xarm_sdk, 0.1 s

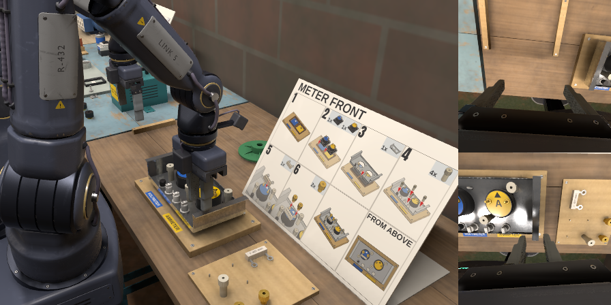R 322 -167 113, -1 1 -100, 10 -99 -1, 31. L 336 238 151, 0 0 -100, 1 -100 0, 110. Base. Camera 15 -777 595, 45 74 -49, 85 -52 0
right.set_servo_cartesian([321.5, -166.9, 113.4, -179.4, 0.2, 5.8])
right.set_gripper_position(242)
left.set_servo_cartesian([335.5, 237.5, 151.2, -180.0, -0.3, 0.5])
left.set_gripper_position(850)
base.move(0.0, 0.0, 0.0)

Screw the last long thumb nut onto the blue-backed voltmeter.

right.set_servo_cartesian([306.5, -221.5, 112.9, -180.1, -0.1, 22.7])
left.set_servo_cartesian([335.5, 237.5, 151.3, -179.9, -0.3, 0.5])
